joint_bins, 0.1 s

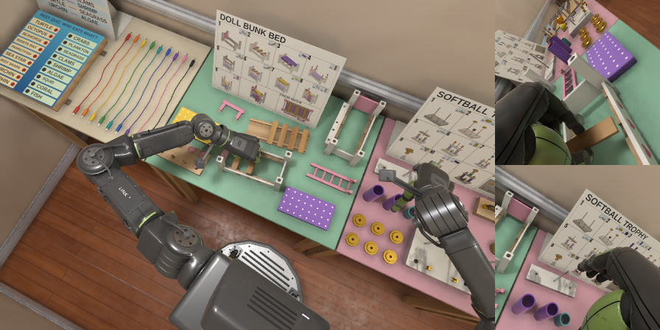R joints 113 38 -76 104 -99 98 -115, 477 -129 1090, 0 0 -100, 100 0 0, 96, tips 15 -12 123, 21 106 124, 4 106 125, -13 107 122, -28 104 102. L joints 45 84 -56 116 124 -44 -68, 390 258 830, 20 -21 -96, -23 94 -26, 7, tips 15 -31 124, 16 -61 125, 6 -46 63, -10 -43 56, -22 -41 51. Torso joints 306. Base. Camera 108 64 1829, 24 19 -95, 59 -80 -1

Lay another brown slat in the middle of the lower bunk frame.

128 128 128 128 128 128 128 255 128 128 128 128 128 128 128 128 128 128 128 128 128 128 128 127 128 128 128 128 130 129 0 128 128 128 128 128 128 128 128 128 128 128 128 128 128 128 128 128 128 128
